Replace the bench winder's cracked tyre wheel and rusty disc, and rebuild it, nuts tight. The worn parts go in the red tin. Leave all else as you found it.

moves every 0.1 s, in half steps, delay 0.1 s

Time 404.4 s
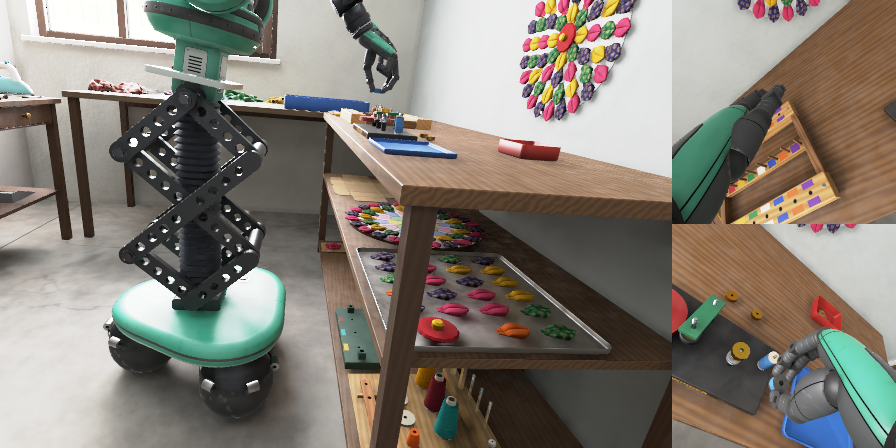C518 R529496533499600500600501505013t515533624i524562625m506561625r490543556l478542551e499446445 L527465640500600500400500492030t556396574i527357597m505347602r482355597l461379588e420399650

Rt501515495 B536503497
B533502498
B528502499
B524502499
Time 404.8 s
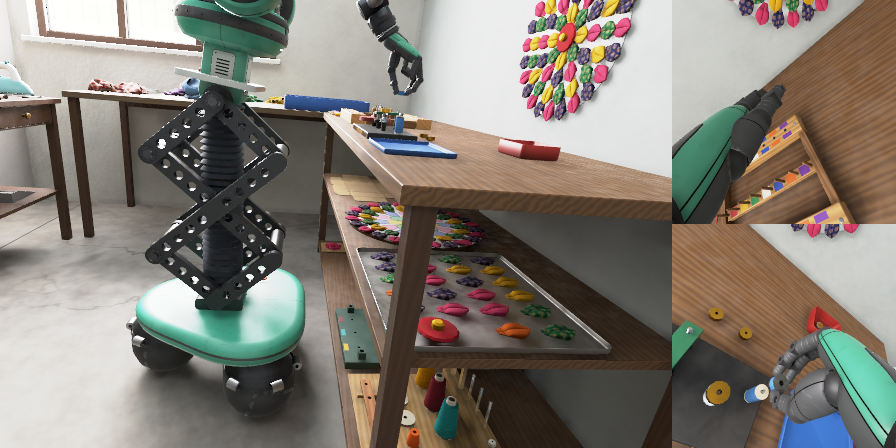C518 R545496534499600500600501504014t515533624i523562625m506561625r490543556l478542551e514446447 L543465642500600500400500493030t556396574i527357597m505347602r482355597l461379588e437399652

Rt501516494i499491497 B520502499
B515501499
B510500499
Rt502519493i498490496m500491496
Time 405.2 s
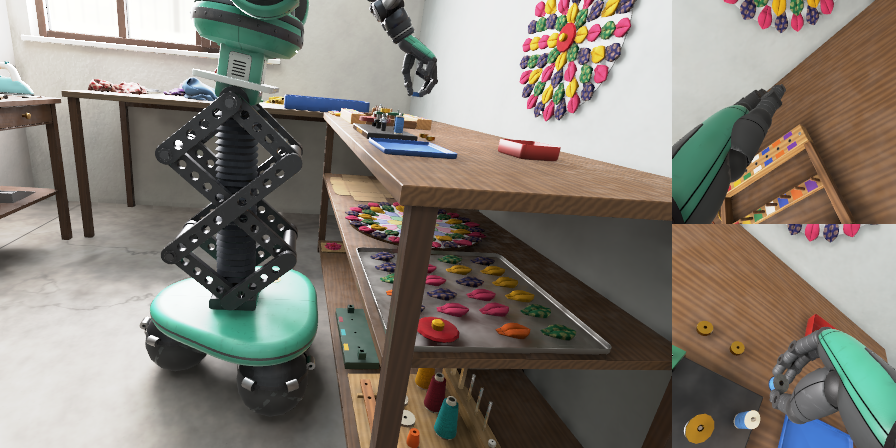C518 R554496535499600500600501504013t514533624i524562625m506561625r490543556l478542551e522446448 L553465643499600500400499493030t556396574i527357597m505347602r482355597l461379588e446399653

Rt502520493i498489496
hold
Rm500490496
hold
